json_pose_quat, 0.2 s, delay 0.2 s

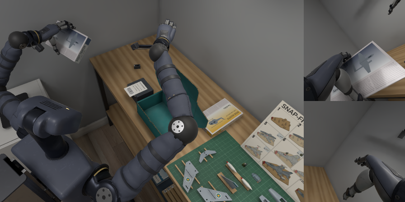R 695 4 1233, 62 28 -73, 67 30 68, 96, tips 15 -12 123, 21 106 124, 4 106 125, -13 107 122, -28 104 102. L 451 416 1184, 56 -3 -82, -82 3 -57, 96, tips 15 26 115, 21 -119 115, 4 -119 117, -12 -118 115, -28 -112 97. Base. Camera -51 -488 1837, 51 39 -76, 60 -80 -1
{"right": {"position": [0.695, 0.004, 1.233], "rotation": [0.199, 0.504, 0.782, 0.307], "gripper": 0.096, "thumb": [0.015, -0.012, 0.123], "index": [0.021, 0.106, 0.124], "middle": [0.004, 0.106, 0.125], "ring": [-0.013, 0.107, 0.122], "little": [-0.028, 0.104, 0.102]}, "left": {"position": [0.451, 0.416, 1.184], "rotation": [0.204, -0.661, 0.689, -0.215], "gripper": 0.096, "thumb": [0.015, 0.026, 0.115], "index": [0.021, -0.119, 0.115], "middle": [0.004, -0.119, 0.117], "ring": [-0.012, -0.118, 0.115], "little": [-0.028, -0.112, 0.097]}, "base": [0.000, 0.000, 0.000]}

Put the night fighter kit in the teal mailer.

{"right": {"position": [0.696, 0.003, 1.232], "rotation": [0.197, 0.505, 0.782, 0.308]}, "left": {"position": [0.463, 0.324, 1.139], "rotation": [0.200, -0.594, 0.739, -0.245], "thumb": [0.012, 0.013, 0.120], "index": [0.022, -0.108, 0.120], "middle": [0.005, -0.111, 0.119], "ring": [-0.012, -0.111, 0.118], "little": [-0.029, -0.113, 0.096]}, "base": [0.000, 0.000, -0.001]}
